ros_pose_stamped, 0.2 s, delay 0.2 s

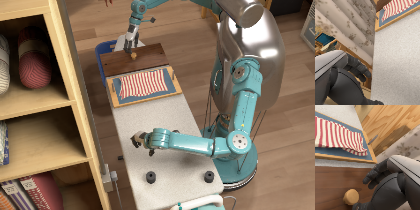R 562 -225 964, 0 0 -100, 51 86 0, 42, tips 15 18 124, 21 75 125, 4 75 125. L 490 438 991, 0 -1 -100, -72 69 0, 54, tips 15 -12 125, 21 -81 126, 4 -81 126. Base. Camera 439 1228 2224, 0 -64 -77, -100 1 -1
right_pose: {position: {x: 0.5621, y: -0.2253, z: 0.9642}, orientation: {x: -0.266, y: -0.964, z: 0.000, w: 0.000}}
right_gripper: {position: 0.0421}
right_thumb: {thumb_x: 0.0152, thumb_y: 0.0183, thumb_z: 0.1241}
right_index: {index_x: 0.0212, index_y: 0.0754, index_z: 0.1252}
right_middle: {middle_x: 0.0039, middle_y: 0.0752, middle_z: 0.1254}
left_pose: {position: {x: 0.4896, y: 0.4380, z: 0.9912}, orientation: {x: 0.394, y: -0.919, z: 0.002, w: 0.002}}
left_gripper: {position: 0.0540}
left_thumb: {thumb_x: 0.0150, thumb_y: -0.0123, thumb_z: 0.1246}
left_index: {index_x: 0.0208, index_y: -0.0812, index_z: 0.1256}
left_middle: {middle_x: 0.0041, middle_y: -0.0813, middle_z: 0.1256}
base: {forward: 0.0000, left: 0.0000, turn_left: 0.000}

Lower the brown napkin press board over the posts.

right_pose: {position: {x: 0.5622, y: -0.2255, z: 0.9643}, orientation: {x: -0.266, y: -0.964, z: 0.001, w: 0.000}}
right_gripper: {position: 0.0423}
right_thumb: {thumb_x: 0.0152, thumb_y: 0.0184, thumb_z: 0.1241}
right_index: {index_x: 0.0212, index_y: 0.0754, index_z: 0.1253}
right_middle: {middle_x: 0.0039, middle_y: 0.0751, middle_z: 0.1247}
left_pose: {position: {x: 0.4696, y: 0.5161, z: 0.9590}, orientation: {x: 0.415, y: -0.910, z: -0.001, w: 0.002}}
left_gripper: {position: 0.0541}
left_thumb: {thumb_x: 0.0151, thumb_y: -0.0123, thumb_z: 0.1246}
left_index: {index_x: 0.0208, index_y: -0.0814, index_z: 0.1255}
left_middle: {middle_x: 0.0041, middle_y: -0.0815, middle_z: 0.1256}
base: {forward: 0.0001, left: 0.0000, turn_left: 0.000}
